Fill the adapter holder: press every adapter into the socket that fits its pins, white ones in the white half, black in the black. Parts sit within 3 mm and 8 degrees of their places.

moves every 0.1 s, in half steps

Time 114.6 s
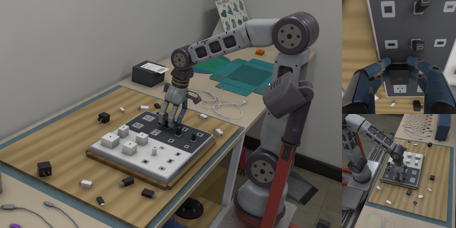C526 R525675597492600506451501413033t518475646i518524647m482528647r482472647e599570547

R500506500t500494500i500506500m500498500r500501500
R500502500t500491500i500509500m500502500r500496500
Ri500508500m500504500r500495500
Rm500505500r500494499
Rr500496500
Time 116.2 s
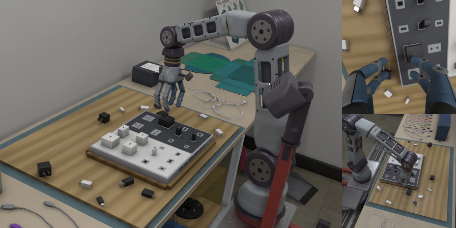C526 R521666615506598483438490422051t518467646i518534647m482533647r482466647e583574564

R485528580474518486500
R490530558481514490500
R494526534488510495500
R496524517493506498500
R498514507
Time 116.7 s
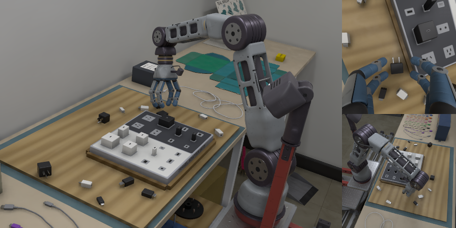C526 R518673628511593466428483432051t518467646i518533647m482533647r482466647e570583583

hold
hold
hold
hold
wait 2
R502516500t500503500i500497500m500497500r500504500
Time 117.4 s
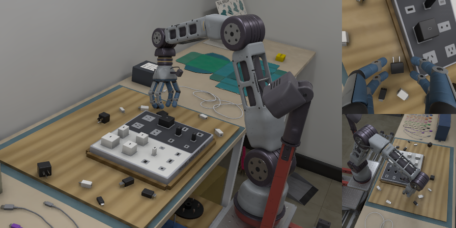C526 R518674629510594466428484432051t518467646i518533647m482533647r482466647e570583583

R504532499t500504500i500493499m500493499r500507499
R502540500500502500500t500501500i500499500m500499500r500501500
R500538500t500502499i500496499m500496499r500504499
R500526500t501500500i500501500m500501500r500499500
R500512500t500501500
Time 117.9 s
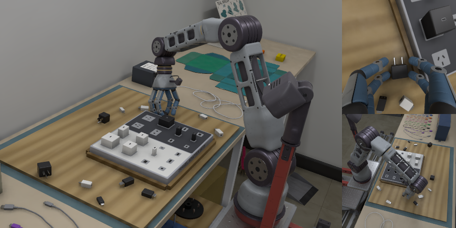C526 R518682629510594466428483433043t519470646i518529646m482529646r482471646e568585585

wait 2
R500502500t500501500i500499500m500499500r500501500
Rt500504500i500496500m500496500r500504500
hold
Rt500504500i500496500m500496500
Rt500503500i500496500m500497500r500504500
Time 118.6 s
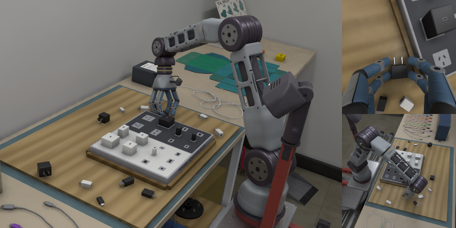C526 R519683629510594466428484433036t518474646i518526646m482527646r482473646e568585585

Rt500504499i500494499m500493499r500506499
Rt500510497i500485496m500484496r500516496
Rt500514495i500480492m500478492r500522492
Rt500509497i500486495m500482494r500519494
Rt500492503i500510504m500500501r500502501
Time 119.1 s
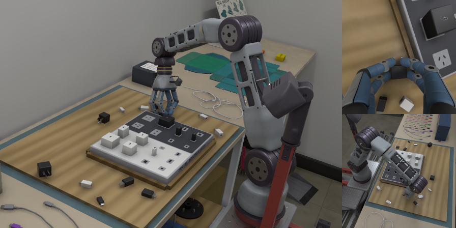C526 R519683629510594466428484433004t518488642i518508640m482524646r482475646e568585585

Rr500502501
Rr500503501
Rt500497501
R502500500m500497499
R507492502m500496499r500503500
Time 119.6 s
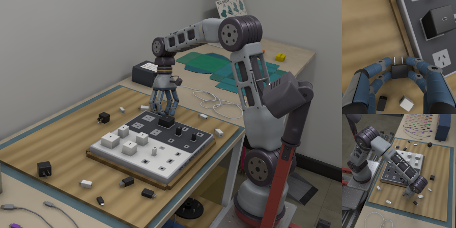C526 R519682629510594466428484433031t518476647i518523647m482527647r482475647e569585585

R515486509i500501500
R527492516m500495499r500504500
R534506521r500505499
R524512515m500495499
R510510506t500498500i500502500m500496499r500504499
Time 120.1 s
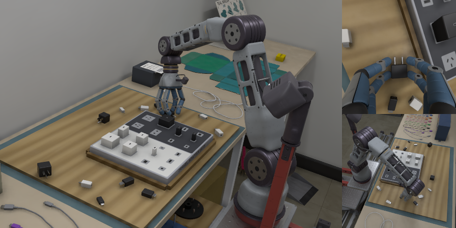C526 R525682632510594466428483433032t518476647i518524647m482526647r482474648e571584586

R502506501t500495500i500505500m500500499r500500499
Rt500493500i500507500m500503499r500496499
Rr500494499
Rm500502499r500493500
Rm500502500r500492500
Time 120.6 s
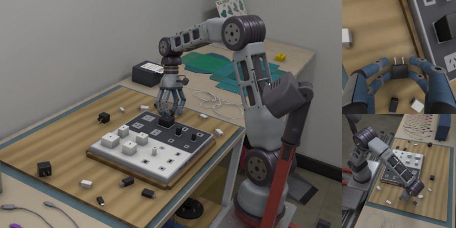C526 R525683632510594466428484433046t518469647i518531647m482529646r482473645e571584586

Rr500492501
Rr500492501
hold
Rr500492502
hold
Rr500492502
hold
R502500501r500492502
R500492502500500498500r500491502
R500480500499500494500t500499500i500501500m500502500r500491502
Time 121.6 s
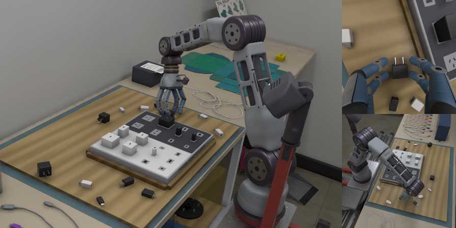C526 R525682633511594466428484433046t518469647i518531647m482530646r482466647e571584586

R496468501491500482500r500498500
R493462504486498466500t500498500i500502500m500502500r500503499
R491472506481496457500r500505499
R491484504479494458500
R493494504482496467500
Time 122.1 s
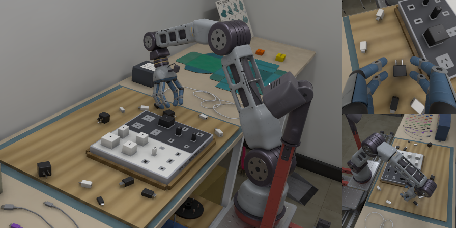C526 R524674633537582456427496432049t518467647i518533647m482532646r482466647e560593594

R497498503488496478500
R499498502493498487500
R498500500
hold
hold
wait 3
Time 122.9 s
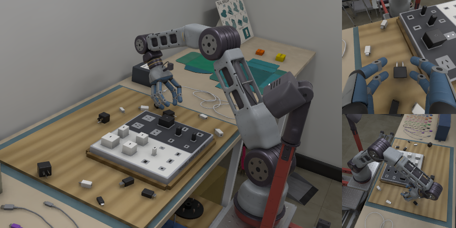C526 R524673634546575452427500431050t518467647i518533647m482532646r482467647e556598597

R500514498500498498500i500499500r500501500
R499530496t500504499i500493498m500494499r500507498
R497538497t500501500i500498500m500499500r500502500
R498534499500498500500t500503500i500496500m500496500r500504500
R500524500t500507499i500490498m500490498r500510498
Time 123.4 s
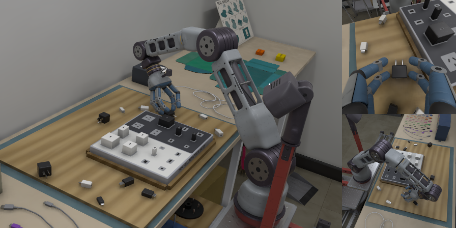C526 R523680633547574452428501430044t518469646i518529646m482530646r482470646e554600598

R500512500t500501500i500501500m500500501r500499500
R500504500r500498500
Rm500505501r500495501
hold
Rt500503500i500496500m500495499r500503500
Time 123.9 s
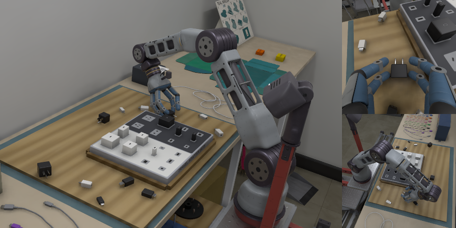C526 R523682633547574452429501430043t518470646i518530646m482530647r482470646e553601599

Rt500504500m500495500r500505500
Rt500504500m500495500
Rt500500501i500499500m500499500r500501500
Rt500504499i500493498m500492498r500507498
Rt500510497i500485496m500484495r500516495
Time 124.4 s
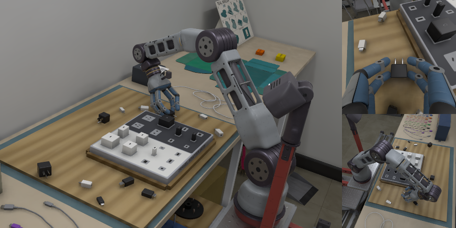C526 R523682633547574452429501430035t518474647i518525646m482526646r482474646e553600599

Rt500514495i500480493m500479493r500521493
Rt500509497i500486496m500481494r500519494
Rt500493503i500510504m500500501r500501501
Rt500490504
hold
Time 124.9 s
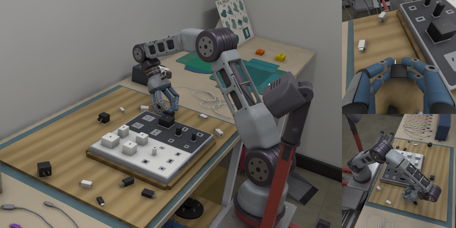C526 R523682633547574452429501430023t518479646i518517645m482525647r482474647e553600599

Rm500498500r500503500
hold
R500494500m500497499r500504499
R500484500
R499464496500500502500m500496499r500504499
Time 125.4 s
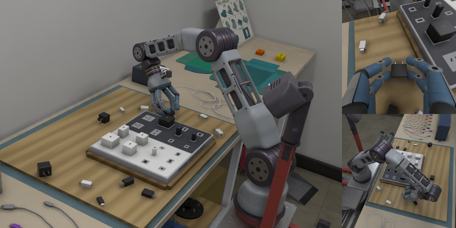C526 R523680633547574452429501430031t518476646i518523647m482526647r482475647e554600598

R498442492503500503500r500505499
R497420480509498510500m500495499
R497408462519494518500
R495412439529490528500r500505499
R493430421536488538500m500494499
